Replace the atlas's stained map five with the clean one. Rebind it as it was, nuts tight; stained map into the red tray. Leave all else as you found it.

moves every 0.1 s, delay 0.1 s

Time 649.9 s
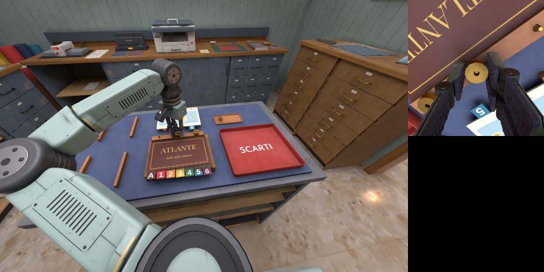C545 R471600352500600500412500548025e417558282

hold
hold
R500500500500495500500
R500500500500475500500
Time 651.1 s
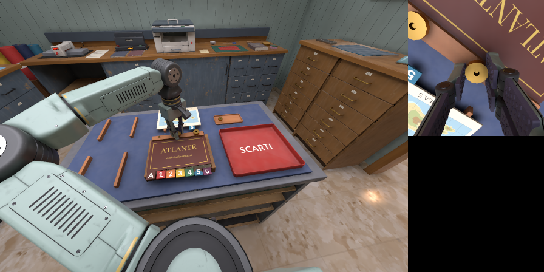C545 R471600353500600501442500419024e419547279

R500499500499436500500
R500499500499436500500e501499501
R500499499500437500500e501499500
R500499499500437500500e499505502
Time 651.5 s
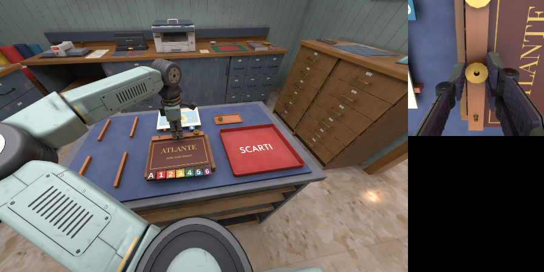C545 R471600353500600500526500404024e419546279

R500499500500438500500e501498501
R500499500499437500500e500502502
R500499500499437500500e501498500
R500499500500438500500e500503501
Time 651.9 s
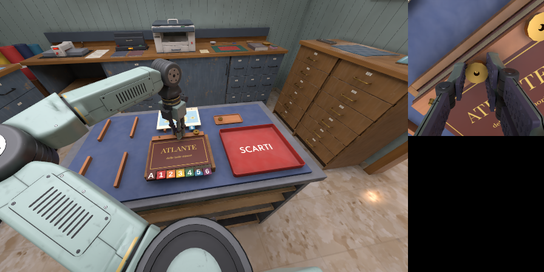C545 R471600353500600500592500460024e419547279

R500499500500437501500e501498500
R500499500500437501500e500502502
R500499500500436501500e501497500
R500499500500437501500e500501501
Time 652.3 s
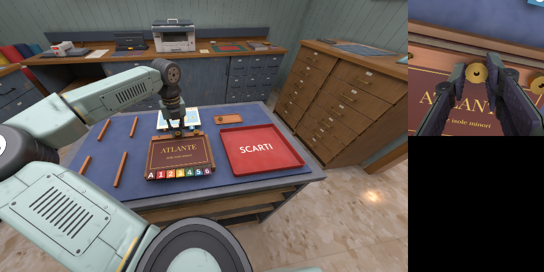C545 R471600352500600500589500546024e419547279

R500499500500438501500e501496499
R500499500500437501500e500501501
R500499500499436501500
R500499500499436500500e505486497
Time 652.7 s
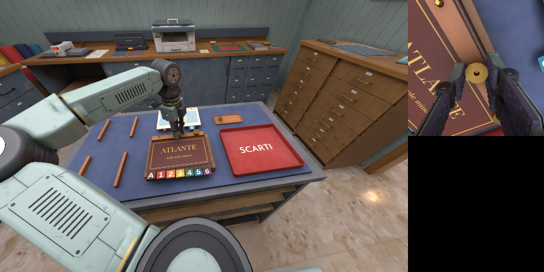C545 R471600352501600500521500598024e419547279

R500499500500440500500
R500499500500462500500
R500499500499484500500
hold
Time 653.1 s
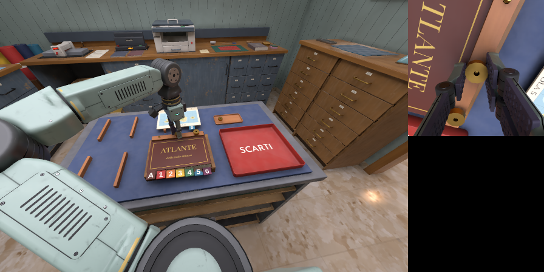C545 R471600352501600501447500585024e421541277

hold
R500499500500500500510
R500499500500500500509
hold
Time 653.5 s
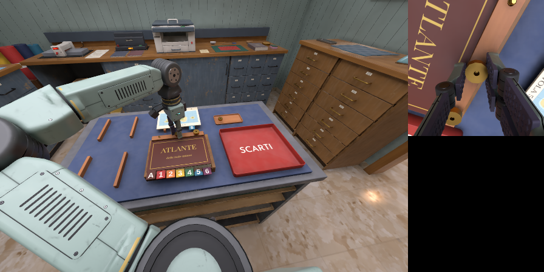C545 R471600352500600500445500583024e421540277

hold
R500500500500504500500
R500501500500525500500
R500501500500548500500e493521506
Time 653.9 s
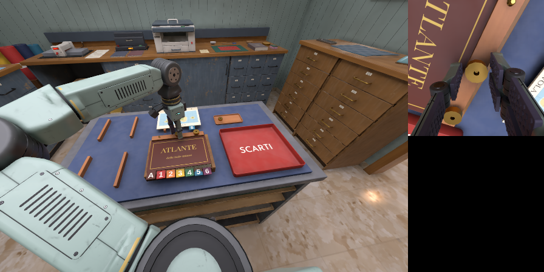C545 R471600352500600500446500584033e421541277

R500501500500560500500
R499500500500563500500
R499500500500563500500
R500500500500564500500
